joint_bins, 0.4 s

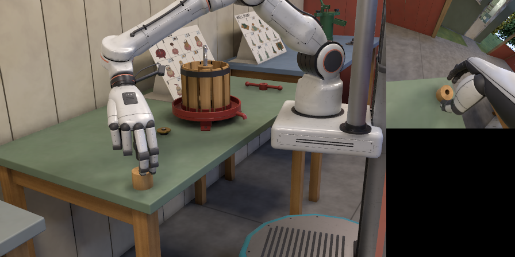R joints -42 43 73 -117 -79 99, 453 531 832, -1 0 -100, -60 80 0, 70, tips 21 21 177, 34 112 178, 9 112 178, -14 57 94, -30 56 85. Torso joints 420. Base. Camera -25 1487 1302, 31 -89 -34, -95 -32 -3

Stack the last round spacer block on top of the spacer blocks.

128 135 124 128 131 125 131 128 128 128 128 128 128 128 128 128 128 128 128 128 128 128 128 128 128 128
